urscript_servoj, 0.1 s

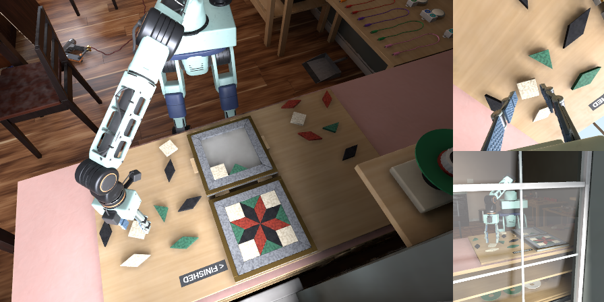R joints 7 76 -36 50 42 58 -18, 682 -254 56, 10 -3 -99, 34 94 1, 59. Torso joints 386. Base. Camera 960 16 870, -51 5 -86, 16 99 -4
servoj([0.1254, 1.3205, -0.6325, 0.8678, 0.7334, 1.0181, -0.3215])
rq_move(145)
set_torso([0.386])
set_base([0.000, 0.000, 0.0000])

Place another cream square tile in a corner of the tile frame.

servoj([0.1287, 1.3358, -0.6273, 0.8607, 0.7347, 1.0076, -0.3201])
set_base([0.000, 0.000, 0.0001])
